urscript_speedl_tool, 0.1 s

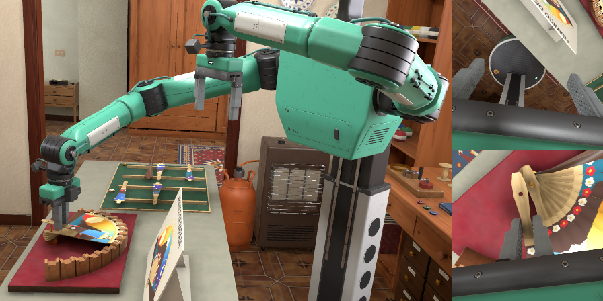R -407 577 1194, -1 100 1, 35 0 94, 15. L -8 212 1083, 0 100 0, -67 0 75, 110. Base. Camera 672, 2 27 96, 100 -7 0

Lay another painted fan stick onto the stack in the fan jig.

speedl(in_tool([0.000, 0.000, 0.000, 0.00, 0.00, 0.00]), a=5) # right
rq_move(255) # right
speedl(in_tool([-0.003, 0.004, -0.002, 0.00, 0.00, 0.00]), a=5) # left
rq_move(0) # left
set_base([0.000, 0.000, 0.00])
